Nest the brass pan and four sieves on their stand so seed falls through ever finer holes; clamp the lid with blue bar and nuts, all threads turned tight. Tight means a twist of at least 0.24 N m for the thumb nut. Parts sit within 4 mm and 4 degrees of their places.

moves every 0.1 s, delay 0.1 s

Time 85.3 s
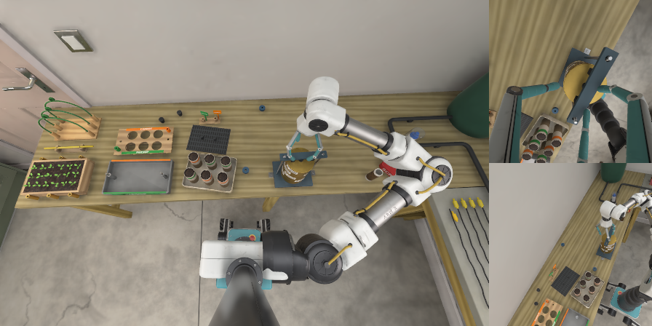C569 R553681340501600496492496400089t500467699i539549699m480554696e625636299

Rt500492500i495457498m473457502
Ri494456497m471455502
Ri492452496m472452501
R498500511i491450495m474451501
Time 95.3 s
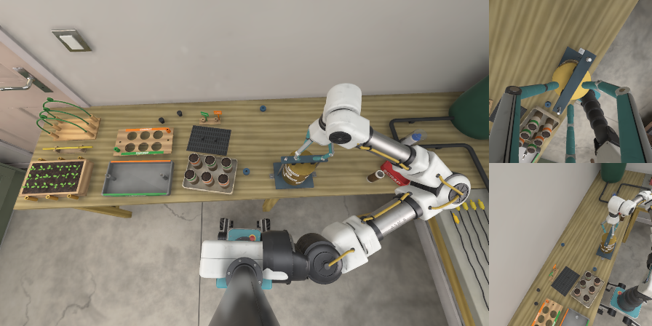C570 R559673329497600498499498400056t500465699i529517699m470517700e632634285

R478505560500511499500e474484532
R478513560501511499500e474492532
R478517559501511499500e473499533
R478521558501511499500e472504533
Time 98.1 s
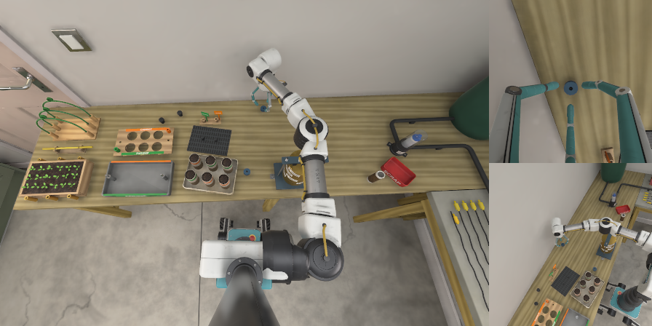C570 R527728423500600500434500425054t500466699i529517699m471517700e557652335

R499519498t500502500i498499500m503498500
R499512498t500501500i501501500m499501500
hold
R500500498i501500500m499501500
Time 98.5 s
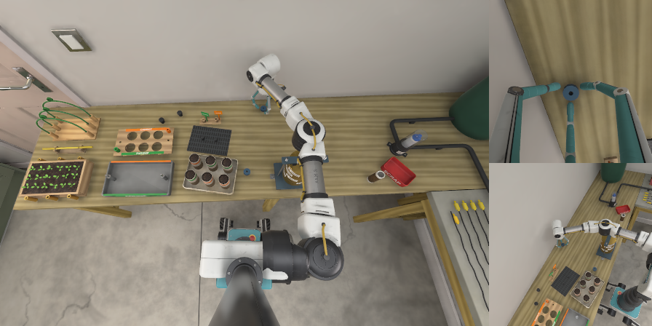C570 R527735423500600500434500425047t500470699i525515699m475514699e556656335

hold
hold
hold
hold
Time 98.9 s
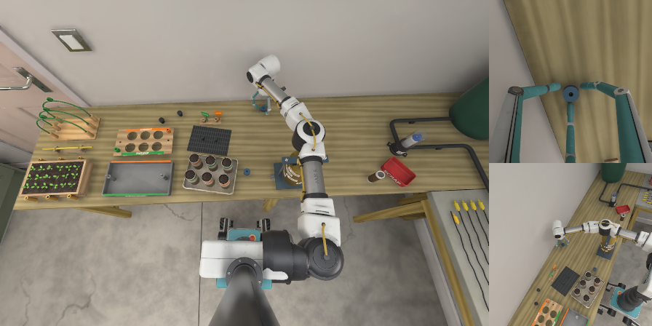C570 R527735423500600500434500425048t500470699i526515699m474515699e556656335

R499498496
hold
hold
hold
hold
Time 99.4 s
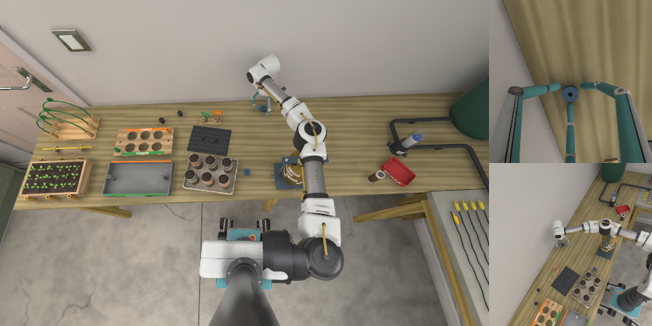C570 R527735423500600500434500425048t500470699i526515699m474515699e557656335

Rt500505500i496498500m505497500
Rt500510500i491495500m509494500
Rt500511500i490495500m509495500
Rt500503499i495497499m505497499
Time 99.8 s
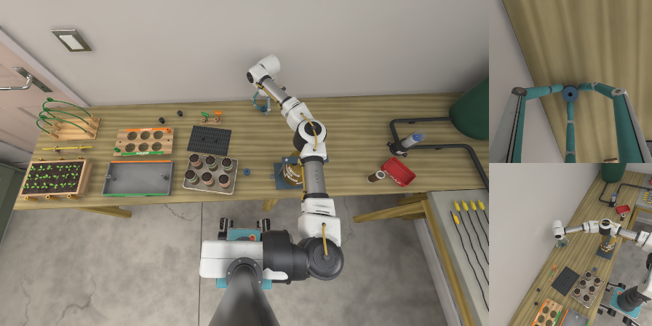C570 R527735423500600500434500425033t500477699i520511699m480511699e557656335

Rt500507498i490494497m511494496
Rt500512496i484490494m517490493
R500490496500499500500t500513496
R500476494500497500500i485492495m515491495
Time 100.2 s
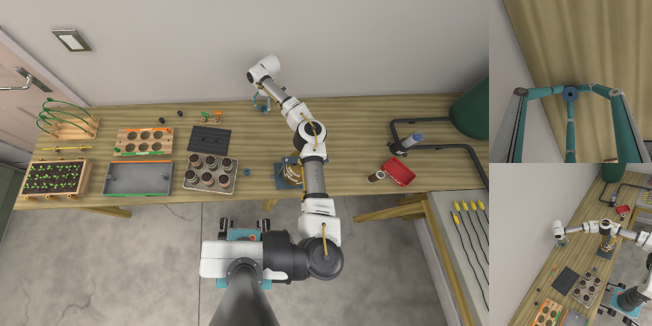C570 R527735423500600500434500425028t500479699i518510699m483510698e557656335

R502460485500493500500e527478497
R504452470500487500500i485491495m514490495e547473493
R506449456500483500500m515490495e560471488
R508451448500481500500
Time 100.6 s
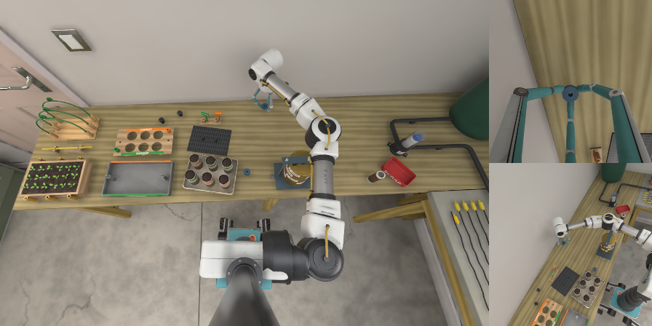C570 R529723417500600501442501419028t500480698i517510699m483510699e567650334

R508454444499481500500
R507456442499480500500
R507457441499480500500
R507458440499480500500e542482477
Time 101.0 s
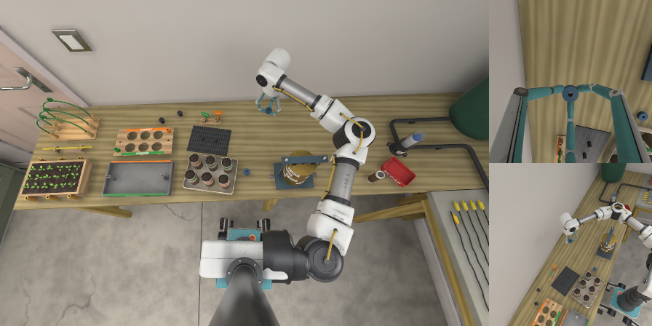C570 R531707399500600501462501407028t500480698i517510699m483510699e587642327

R508460440499480500500e537481477
R508461440498480500500e534483476
R508460439498480500500t500511497i486490494m515489494
R508461439499480500500
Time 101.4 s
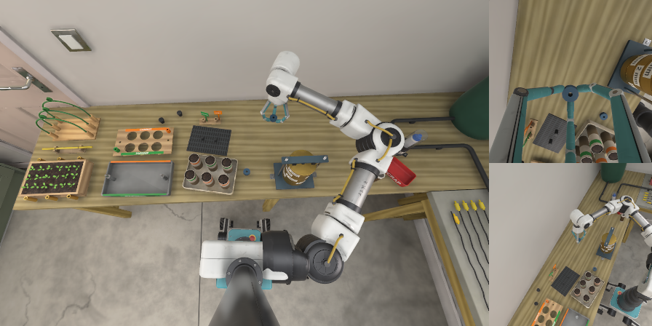C570 R534693378500600501485501401028t500480698i517510699m483510699e601635319

R508462439499480500500e528486475
R508464438499480500500e526484474
R507465437498481500500
R508466436499481500500
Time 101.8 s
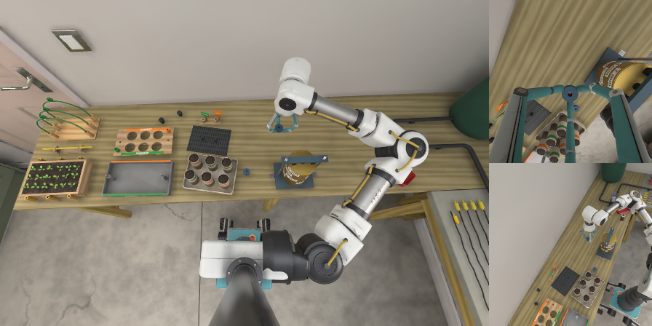C570 R537681358500600502509502400028t500479698i517510698m482510699e611630310

R508469436499480500500
R509474435499480499500
R508485440499482499500i487490495m515490495e521495474
R505501452498484500500e519502478
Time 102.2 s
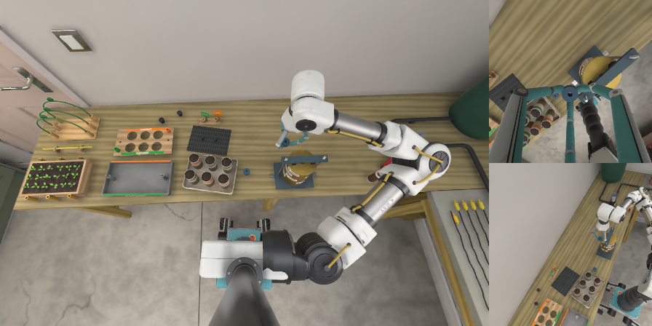C570 R540671336500600502532502405028t500479698i517510698m482510699e619626301

R503510468498478500500e514509486
R500510484498463500500e508513495
R499504494499450499500e503512501
R498499498499443500500
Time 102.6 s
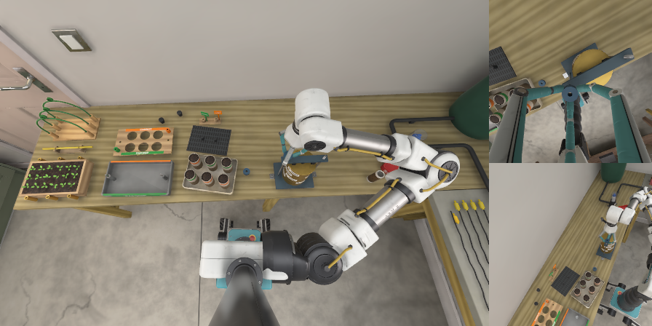C570 R541674325500600501561500420028t500479698i517510698m482509699e623627296

R498499499499451500500
R499499499500470500500
hold
hold
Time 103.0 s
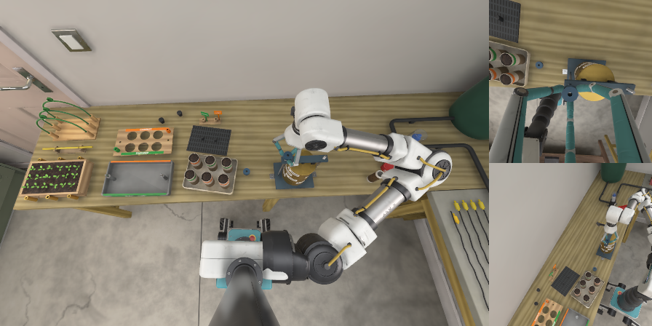C570 R541674325500600500592500461028t500479698i517510698m482509699e623631298

hold
R499499499500500500500
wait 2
R499501500
R499504500i487489495m514489495
